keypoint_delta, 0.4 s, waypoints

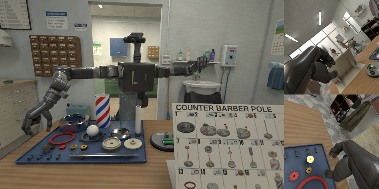R -450 304 569, 0 100 0, -68 0 -73, 44, tips 15 18 124, 24 77 125, 6 76 125, -10 40 66, -21 39 60. L 387 31 941, -23 71 -66, 36 69 62, 16, tips 15 -31 124, 21 -62 125, 4 -62 126, -12 -62 122, -28 -65 109. Base. Camera 397, 0 22 98, 100 -2 0

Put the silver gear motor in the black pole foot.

R532511475510501494486500507t500500500i500500500m500500500r500500499l501500500 L500500500502503502499497497i500499500m500500500r500500500l500500500 B500500500
